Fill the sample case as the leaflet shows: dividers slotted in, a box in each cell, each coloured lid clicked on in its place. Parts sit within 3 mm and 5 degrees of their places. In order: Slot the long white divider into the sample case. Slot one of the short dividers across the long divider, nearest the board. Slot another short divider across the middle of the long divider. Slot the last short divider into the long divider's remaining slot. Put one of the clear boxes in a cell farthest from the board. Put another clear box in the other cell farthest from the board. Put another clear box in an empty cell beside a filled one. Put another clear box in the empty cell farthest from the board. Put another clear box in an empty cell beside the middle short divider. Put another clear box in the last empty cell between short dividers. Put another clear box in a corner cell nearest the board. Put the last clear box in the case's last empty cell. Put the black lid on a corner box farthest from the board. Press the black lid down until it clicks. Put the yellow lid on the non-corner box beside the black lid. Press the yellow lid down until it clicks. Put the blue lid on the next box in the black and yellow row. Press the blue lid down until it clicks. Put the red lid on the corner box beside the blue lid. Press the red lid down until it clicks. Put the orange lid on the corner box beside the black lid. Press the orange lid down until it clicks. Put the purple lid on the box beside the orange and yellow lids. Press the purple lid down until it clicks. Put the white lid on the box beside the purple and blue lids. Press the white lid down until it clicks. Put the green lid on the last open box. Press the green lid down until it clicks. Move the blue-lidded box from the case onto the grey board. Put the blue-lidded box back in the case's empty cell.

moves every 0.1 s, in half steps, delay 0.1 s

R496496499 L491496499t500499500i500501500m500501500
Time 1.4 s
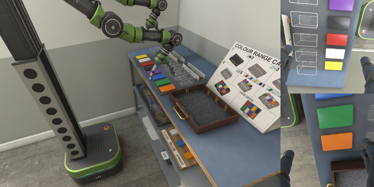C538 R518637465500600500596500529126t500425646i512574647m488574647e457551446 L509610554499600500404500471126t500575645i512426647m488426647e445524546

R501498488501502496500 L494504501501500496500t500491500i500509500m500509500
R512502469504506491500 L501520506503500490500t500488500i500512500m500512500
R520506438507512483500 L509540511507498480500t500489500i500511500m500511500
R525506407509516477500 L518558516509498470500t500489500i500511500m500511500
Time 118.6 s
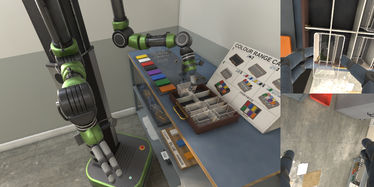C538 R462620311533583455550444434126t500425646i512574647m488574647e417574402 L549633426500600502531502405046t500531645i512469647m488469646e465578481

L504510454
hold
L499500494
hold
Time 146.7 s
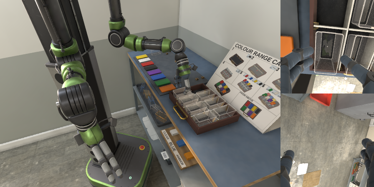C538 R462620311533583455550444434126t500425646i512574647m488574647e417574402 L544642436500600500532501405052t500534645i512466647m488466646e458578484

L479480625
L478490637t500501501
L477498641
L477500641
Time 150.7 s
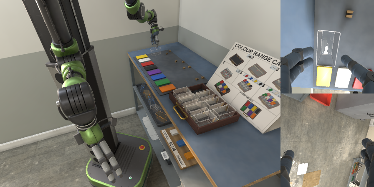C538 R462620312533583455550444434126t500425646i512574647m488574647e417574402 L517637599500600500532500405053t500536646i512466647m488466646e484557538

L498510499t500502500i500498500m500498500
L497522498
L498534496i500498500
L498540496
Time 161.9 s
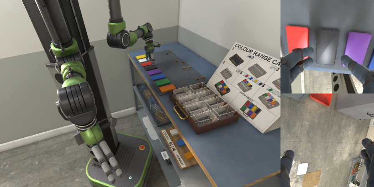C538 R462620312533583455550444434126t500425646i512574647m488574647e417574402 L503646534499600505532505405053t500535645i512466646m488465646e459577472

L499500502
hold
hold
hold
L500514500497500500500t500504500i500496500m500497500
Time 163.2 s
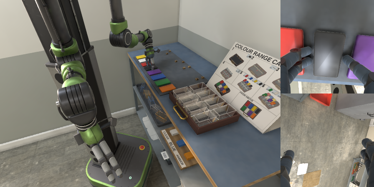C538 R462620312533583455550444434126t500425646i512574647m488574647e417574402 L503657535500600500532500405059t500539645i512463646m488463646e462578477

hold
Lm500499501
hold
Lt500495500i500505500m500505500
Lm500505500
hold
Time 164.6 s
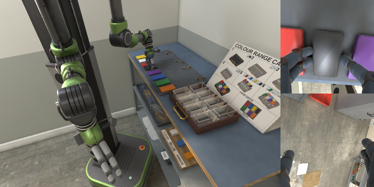C538 R462620311533583455550444434126t500425646i512574647m488574647e417574402 L503657535500600501532501405051t500533645i512465647m488465646e461578477

L508436486512500504500i500511498m500511498
L521432461t500490498i500509499m500509499
L542444432498500499500
L557462403491500496500m500508499
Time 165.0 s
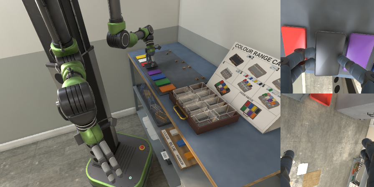C538 R462620312533583455550444434126t500425646i512574647m488574647e417574402 L504648533497600507531507405042t500529644i512470646m488470646e458577472

L567474390485500494500t500489498
L569480384483500493500
L571482381486500495500
L571484378491500496500
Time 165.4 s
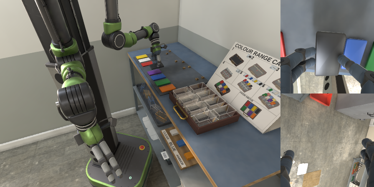C538 R462620311533583455550444434126t500425646i512574647m488574647e417574402 L515643516499600501532501405042t500529645i512471646m488471646e452576469

L572482379492500497500
L571482378
L572482379492500497500
L572484379
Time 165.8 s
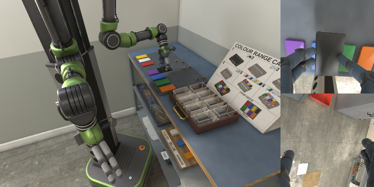C538 R462620311533583455550444434126t500425646i512574647m488574647e417574402 L527640496500600497531497405042t500529645i512471646m488471646e447576472

L573482378494500495500
L573482378
L573484378494500498500
L573486378494500498500
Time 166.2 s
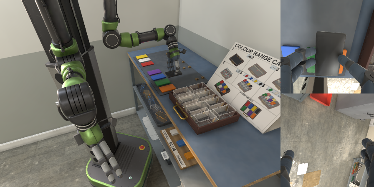C538 R462620311533583455550444434126t500425646i512574647m488574647e417574402 L540637475501600495531495405042t500529645i512471646m488471646e449577479

L573490378494500498500
L573492378495500496500
L573496378495500496500
L573498378494500498500
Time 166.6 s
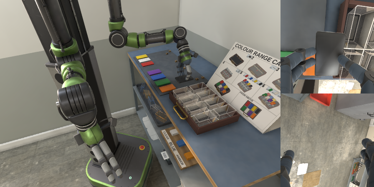C538 R462620311533583455550444434126t500425646i512574647m488574647e417574402 L552636455502600493531493405042t500529645i512471646m488471646e460578482

L572498379494500498500
L574498381494500498500
L575498379495500496500
L574502381495500496500
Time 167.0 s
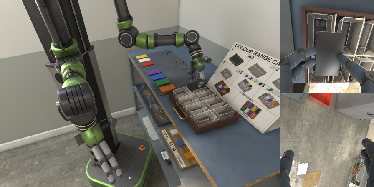C538 R462620311533583455550444434126t500425646i512574647m488574647e417574402 L565636435502600491531491405042t500529645i512471646m488471646e475577479

L571506381495500496500
L563512395495500496500
L551512416
L534510443
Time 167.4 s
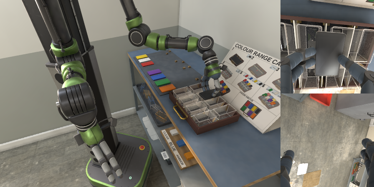C538 R462620311533583455550444434126t500425646i512574647m488574647e417574402 L577637415503599489531488406042t500529645i512471646m488471646e490573471

L518504471
hold
hold
hold
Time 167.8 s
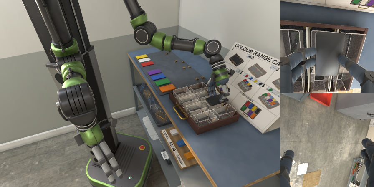C538 R462620311533583455550444434126t500425646i512574647m488574647e417574403 L582638408504599488531487406042t500529645i512471646m488471646e497571467

hold
L509500474498500499500
L517498446
L522498425498498499500
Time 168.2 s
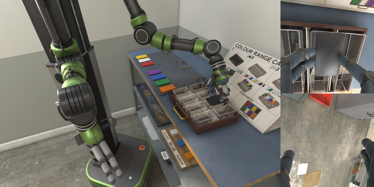C538 R462620311533583455550444434126t500425646i512574647m488574647e417574403 L582638407504599488531487406042t500529645i512471646m488471646e497570466

L522498425
L516504447
L507508473498500499500
L500514493
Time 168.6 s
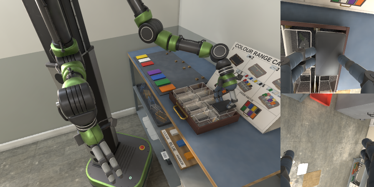C538 R462620311533583455550444434126t500425646i512574647m488574647e417574403 L586639395505599487531486406042t500529645i512471646m488471646e504566460

L497516500
L499516502
L499512502
L500508500
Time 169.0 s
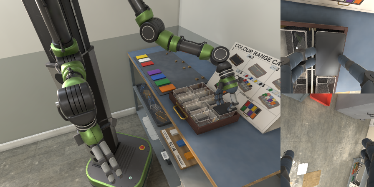C538 R462620311533583455550444434126t500425646i512574647m488574647e417574403 L586642394505599487531486406042t500529645i512471646m488471646e506565459

hold
hold
hold
L496504505
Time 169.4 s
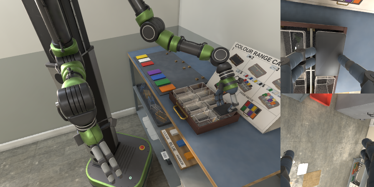C538 R462620311533583455550444434126t500425646i512574647m488574647e417574403 L587642394505599486531485406042t500529645i512471646m488471646e506565458

hold
hold
L498490503
L494476508504500501500
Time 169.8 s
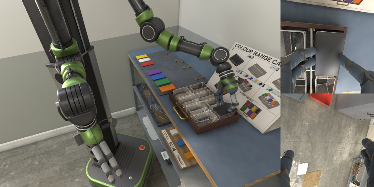C538 R462620311533583455550444434126t500425646i512574647m488574647e417574402 L587642394505599486531485406042t500529645i512471646m488471646e506565458

L487472535
L476478564
L473490579
L476496571
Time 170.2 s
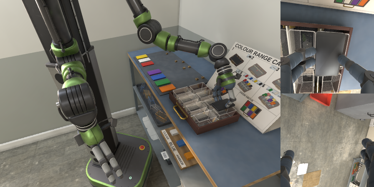C538 R462620311533583456550444434126t500425646i512574647m488574647e417574403 L585638400505599488531487406042t500529645i512471646m488471646e502567462

L483500547
hold
hold
hold
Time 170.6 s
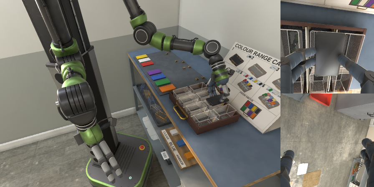C538 R462620312533583455550444434126t500425646i512574647m488574647e417574403 L582638408505599487531486406042t500529645i512471646m488471646e496571467

hold
hold
L505498476
L515498449
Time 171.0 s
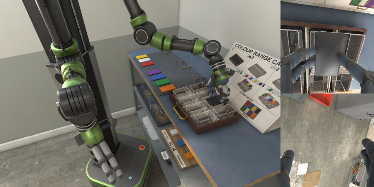C538 R462620311533583455550444434126t500425646i512574647m488574647e417574403 L582639407505599488531487406042t500529645i512471646m488471646e496571467

L521498426500500497500
L522498425
L514504446
L507508473
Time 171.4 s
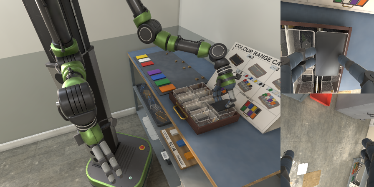C538 R462620311533583455550444434126t500425646i512574647m488574647e417574403 L586639396506599488531487406042t500529645i512471646m488471646e502567461

L499514492498500499500
L497516500
L498516503
L499512502
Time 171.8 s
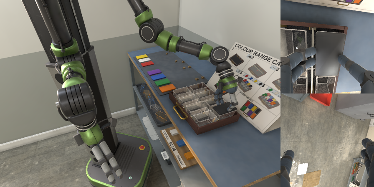C538 R462620311533583455550444434126t500425646i512574647m488574647e417574403 L586641394506599487531486406042t500529645i512471646m488471646e504565459

L499508502
hold
hold
L499492502506500502500
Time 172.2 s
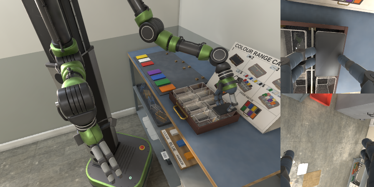C538 R462620311533583455550444434126t500425646i512574647m488574647e417574403 L586642394507599487531485406042t500529645i512471646m488471646e505565459

L498480506510500503500
L489476532510500503500
L480480562509500501500
L473490579
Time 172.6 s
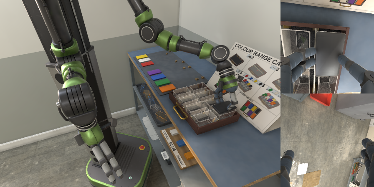C538 R462620311533583456550445434126t500425646i512574647m488574647e417574402 L586639396505599491531490405042t500529645i512471646m488471646e504566459

L474496570
L483498547
hold
L497500508
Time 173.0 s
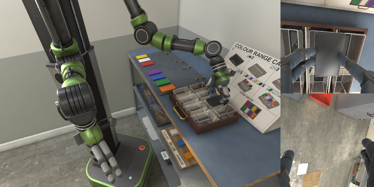C538 R462620312533583455550444434126t500425646i512574647m488574647e417574403 L582639407505600493531491405042t500529645i512471646m488471646e497570465

hold
hold
hold
L506496477497500498500
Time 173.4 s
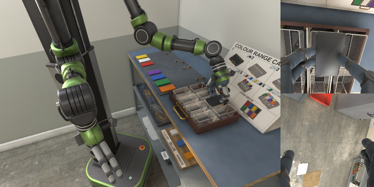C538 R462620311533583455550444434126t500425646i512574647m488574647e417574402 L582639407505600493531492405042t500529645i512471646m488471646e497570466

L516496450495500496500
L524494429494500495500
L524496426491500496500
L517502446
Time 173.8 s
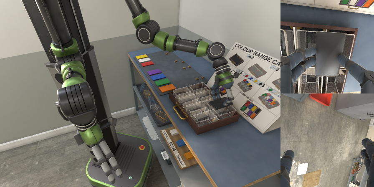C538 R462620311533583455550444434126t500425646i512574647m488574647e417574403 L585638399507599490531489406042t500529645i512471646m488471646e500568462

L507508473
L500514493
L497516500
L498516503
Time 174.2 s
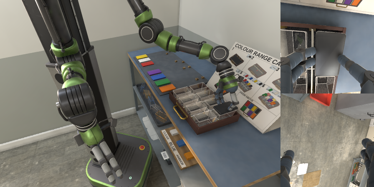C538 R462620311533583455550444434126t500425646i512574647m488574647e417574403 L587640394507599488531486406042t500529645i512471646m488471646e504566459

L499512502
L499508502
hold
hold
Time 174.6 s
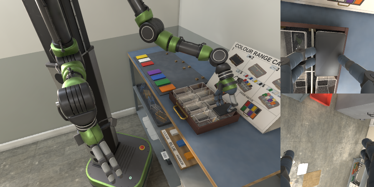C538 R462620311533583455550444434126t500425646i512574647m488574647e417574403 L587642394507599488531486406042t500529645i512471646m488471646e505565459

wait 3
Lt500494499i500504499m500504499
L497494500t500499500i500501500m500501500
L497480500t500502500i500498500m500498500
L497470500t500503500i500497500m500497500
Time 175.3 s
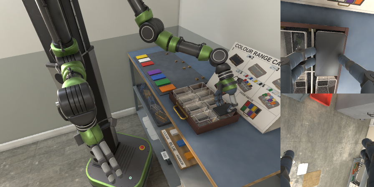C538 R462620311533583455550444434126t500425646i512574647m488574647e417574403 L587642394508599488531486406042t500530645i512470646m488470646e505565459

L499472502t500504500i500495500m500495500
Lt500505500i500495500
Lt500505500m500496500
hold
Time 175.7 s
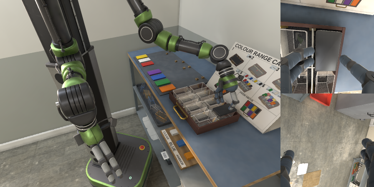C538 R462620311533583455550444434126t500425646i512574647m488574647e417574403 L586638394508599488531486406050t500533645i512466646m488467646e504566459

hold
hold
L498500499506500502500t500492500i500508500m500508500
L500502497509500504500t500488500i500512500m500512500
